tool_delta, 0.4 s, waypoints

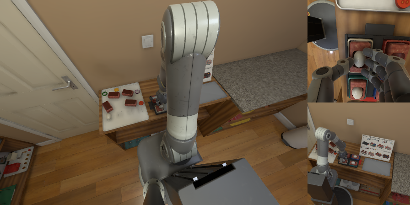R 69 726 447, 1 100 0, -28 0 96, 27, tips 0 -24 175, 30 18 177, 0 27 179, -30 18 177. Base. Camera 790, 0 84 55, 100 0 0

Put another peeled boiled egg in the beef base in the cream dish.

R500500500500500500505t500496500i500506500m500505500r500506500 B500500500
